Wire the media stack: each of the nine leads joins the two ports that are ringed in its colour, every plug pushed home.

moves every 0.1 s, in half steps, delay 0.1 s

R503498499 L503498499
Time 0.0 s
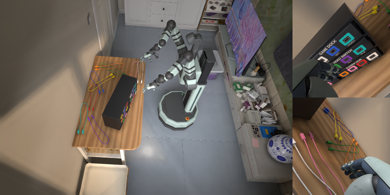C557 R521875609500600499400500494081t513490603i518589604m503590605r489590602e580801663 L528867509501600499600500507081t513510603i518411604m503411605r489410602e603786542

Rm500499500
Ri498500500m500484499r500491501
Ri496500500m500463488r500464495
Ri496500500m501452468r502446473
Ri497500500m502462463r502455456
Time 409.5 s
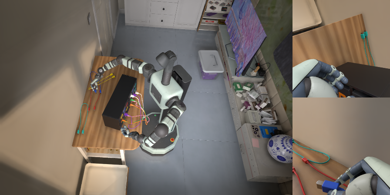C557 R395900530521566428404500472003t513527605i513549606m506537555r492535549e462829567 L474869417446493584545413521024t512479604i518442606m503443605r490442602e541790377

R506492490494500498500
R511486478489502496500
R518480462482504491500
R522474444473504487500
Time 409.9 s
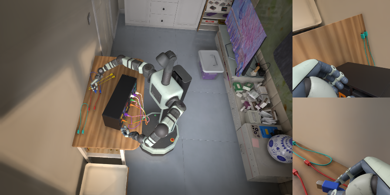C557 R396899527522562425404501473003t513527605i513549606m506537555r492535549e462829567 L474869417446493584545413521024t512479604i518442606m503443605r490442602e541790377

R524468430468506483500
R529466419467506480500
R529462412468504478500
R527462412473504476500
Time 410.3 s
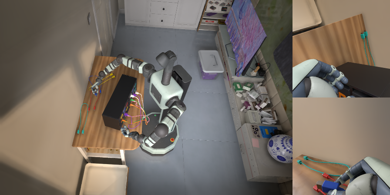C557 R401892512525541412403507476003t513527605i513549606m506537555r492535549e462827567 L474869417446493584545413521024t512479604i518442606m503443605r490442602e541790377

R524460413482504475500
R524458413489504474500
R523456412496502473500
R519454415504502469500
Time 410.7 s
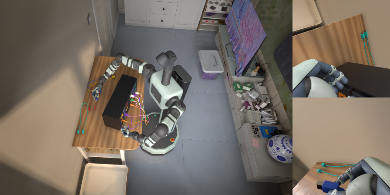C557 R406883493528522407405521476003t513527605i513549606m506537555r492535549e461822566 L474869417446493584545413521024t512479604i518442606m503443605r490442602e541790377

R517448416508504464500
R516446418511504461500
R517444421510506459500
R515440424509508456500
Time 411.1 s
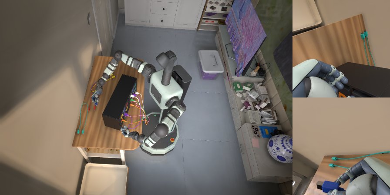C557 R410873475531518407414547480003t512528605i513549606m506537555r492535549e459810561 L474869417446493584545413521024t512479604i518442606m503443605r490442602e541790377

R515436431505512455500
R515430437498516452500t501510497i502488496r500501499
R514428450488518454500i502489496
R514426460479520461500
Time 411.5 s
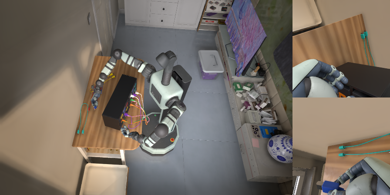C557 R412859459528510405434574488003t512528605i513549606m506537555r492535549e458800555 L474869417446493584545413521024t512479604i518442606m503443605r490442602e541790377

R515422469470522468500
R513422477463522474500
R512428486464520483500
R512436492465518490500
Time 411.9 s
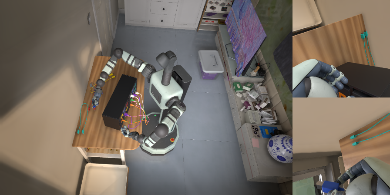C557 R415840451511480403453585477003t512527605i513549606m506537555r492536548e459801559 L474869417446493584545413521024t512479604i518442606m503443605r490442602e541790377

R510454497474512496500
R507472499484508498500
R504484500
R503494499497500501500
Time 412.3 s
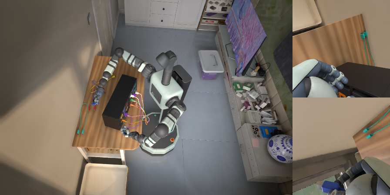C557 R416831451502465406453582468003t512527605i513549606m506537555r492536548e460803561 L474869417446493584545413521024t512479604i518442606m503443605r490442602e541790377

R502498501
hold
hold
hold
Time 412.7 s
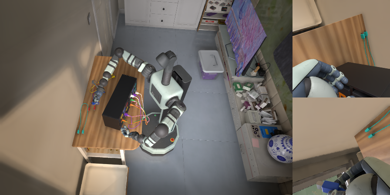C557 R416830451502463407453582467003t512527605i513549606m506537555r492536548e460803561 L474869417446493584545413521024t512479604i518442606m503443605r490442602e541790377

hold
R504500501
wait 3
R499492508497500501500
R495484517
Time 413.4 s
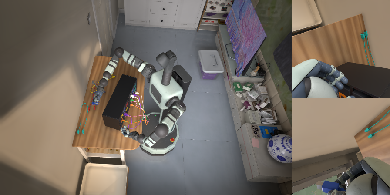C557 R416830451502464407453582467003t512527605i513549606m506537555r492536548e460803562 L474869417446493584545413521024t512479604i518442606m503443605r490442602e541790377

R489474532494502504500
R486466544491502505500
R481458557489500506500
R480452565488500508500
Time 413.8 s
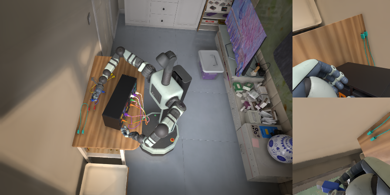C557 R413826457502460409451579464003t512527605i513549606m506537555r492536548e463804567 L474869417446493584545413521024t512479604i518442606m503443605r490442602e541790377

R480450572486500507500
R482452571486500507500
R486454572488502508500
R487456575488502508500
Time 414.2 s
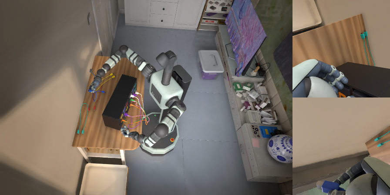C557 R408814475505450413446572456003t512527605i513549606m506537555r492536548e472810578 L474869417446493584545413521024t512479604i518442606m503443605r490442602e541790377

R491458576488500508500
R495460578487502510500
R499458577487502510500
R500456575487504510500
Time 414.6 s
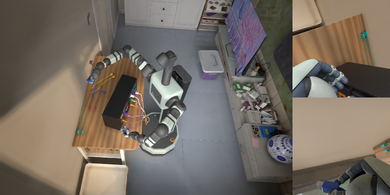C557 R406805492507443418441564450003t512527605i513549606m506537555r492536548e479818585 L474869417446493584545413521024t512479604i518442606m503443605r490442602e541790377

R502452574489506511500
R506450569489506511500
R508452559492506510500
R507456548493504508500
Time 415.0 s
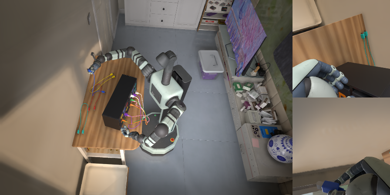C557 R406796506509437423435555448003t512527605i513549606m506537555r492536548e484824589 L474869417446493584545413521024t512479604i518442606m503443605r490442602e541790377

R506466533495504507500
R507478520496504505500
R504488510
hold
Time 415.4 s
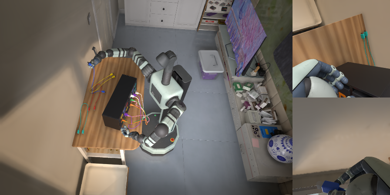C557 R407789515509435425431550448003t512527605i513549606m506537555r492536548e486827590 L474869417446493584545413521024t512479604i518442606m503443605r490442602e541790377

hold
hold
hold
hold
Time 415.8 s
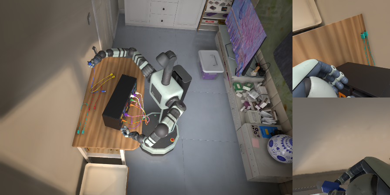C557 R406789515509434425431550448003t512527605i513549606m506537555r492536548e486827590 L474869417446493584545413521024t512479604i518442606m503443605r490442602e541790377

hold
R505496498
hold
hold
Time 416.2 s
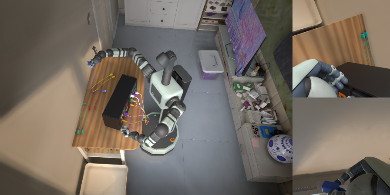C557 R407789515509434425431550448003t512527605i513549606m506537555r492536548e486827590 L474869417446493584545413521024t512479604i518442606m503443605r490442602e541790377

hold
hold
hold
hold
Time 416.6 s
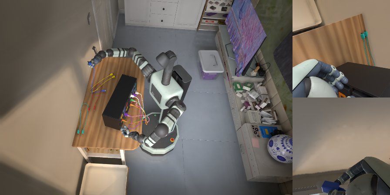C557 R407789515509434425431550448003t512527605i513549606m506537555r492536548e486827590 L474869417446493584545413521024t512479604i518442606m503443605r490442602e541790377

hold
hold
hold
hold
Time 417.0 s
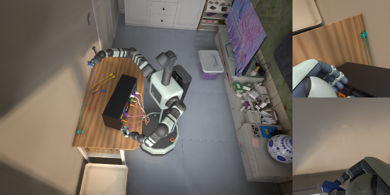C557 R407789515509434425431550448003t512527605i513549606m506537555r492536548e486827590 L474869417446493584545413521024t512479604i518442606m503443605r490442602e541790377

hold
hold
hold
hold
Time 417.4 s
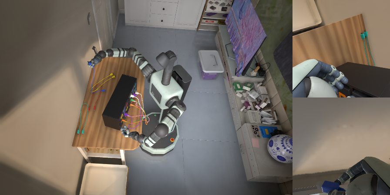C557 R407789515509434425431550448003t512527605i513549606m506537555r492536548e486827590 L474869417446493584545413521024t512479604i518442606m503443605r490442602e541790377

hold
R500494500501502503500
R496490500503504503500
R490486503504508506500
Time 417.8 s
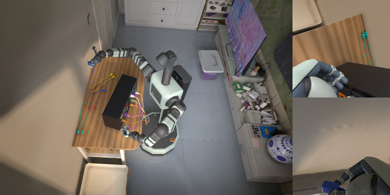C557 R406789515509435425430550448003t512527605i513549606m506537555r492536548e486827590 L474869417446493584545413521024t512479604i518442606m503443605r490442602e541790377

R483482504505510509500
R476478505506514511500
R474474507506516511500
R474474507507518514500
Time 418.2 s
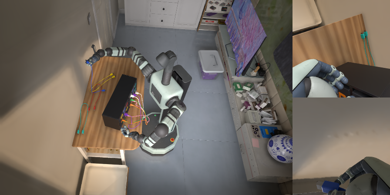C557 R402785516507438422424547456003t512527605i513549606m506537555r492536548e484824589 L474869417446493584545413521024t512479604i518442606m503443605r490442602e541790377

R474472507507520514500
R474472505505520515500
R474472505505520515500
R475472503505522515500
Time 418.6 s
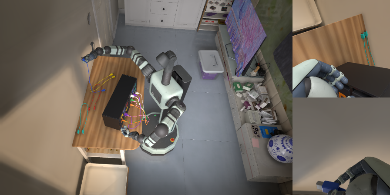C557 R394779517501443418413539471003t512527605i513549606m506537555r492536548e481819587 L474869417446493584545413521024t512479604i518442606m503443605r490442602e541790377

R477468504504522517500
R480468503504520517500
R482466501503518514500
R487462501501516509500
